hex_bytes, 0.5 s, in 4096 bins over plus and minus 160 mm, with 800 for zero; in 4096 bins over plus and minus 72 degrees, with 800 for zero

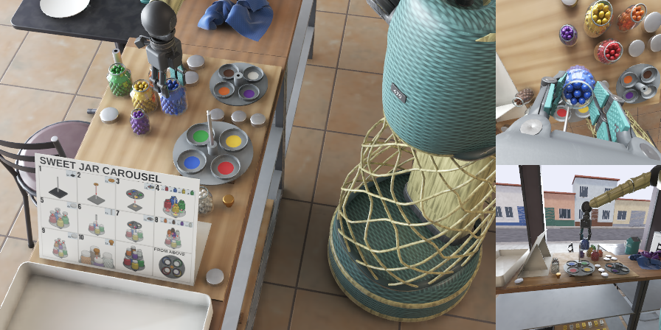R -250 1356 1298, 0 100 0, 67 0 74, 50. Base. Camera 2388, -2 80 60, 100 3 0

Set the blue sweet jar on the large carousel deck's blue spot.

3355998C2800800800B28800800800
